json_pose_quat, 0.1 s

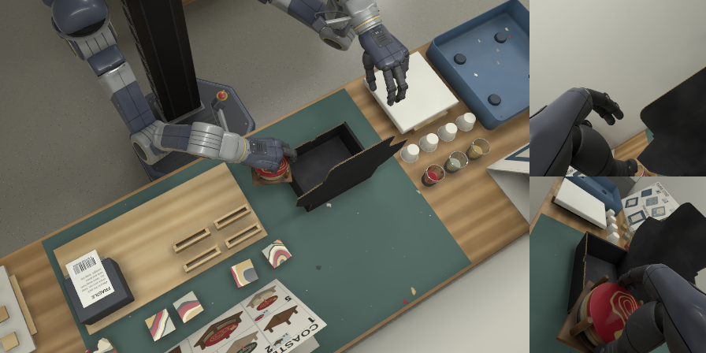R 523 33 142, 6 15 -99, 38 91 17, 81, tips 15 0 125, 24 97 125, 6 96 126, -10 42 56, -22 41 51. L 568 288 326, 50 0 -87, -87 0 -50, 56, tips 15 -11 125, 24 -82 125, 6 -82 125, -10 -40 66, -21 -39 60. Base. Camera 888 -237 1211, -29 21 -93, 51 86 3
{"right": {"position": [0.523, 0.033, 0.142], "rotation": [0.016, 0.196, 0.977, 0.082], "gripper": 0.081, "thumb": [0.015, 0.000, 0.125], "index": [0.024, 0.097, 0.125], "middle": [0.006, 0.096, 0.126], "ring": [-0.010, 0.042, 0.056], "little": [-0.022, 0.041, 0.051]}, "left": {"position": [0.568, 0.288, 0.326], "rotation": [0.182, -0.682, 0.684, -0.184], "gripper": 0.056, "thumb": [0.015, -0.011, 0.125], "index": [0.024, -0.082, 0.125], "middle": [0.006, -0.082, 0.125], "ring": [-0.010, -0.040, 0.066], "little": [-0.021, -0.039, 0.060]}, "base": [0.000, 0.000, 0.000]}

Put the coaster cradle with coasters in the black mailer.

{"right": {"position": [0.538, 0.083, 0.140], "rotation": [0.013, 0.133, 0.987, 0.085], "gripper": 0.067, "thumb": [0.017, 0.034, 0.124], "index": [0.023, 0.076, 0.127], "middle": [0.006, 0.079, 0.124]}, "left": {"thumb": [0.015, -0.012, 0.125]}}
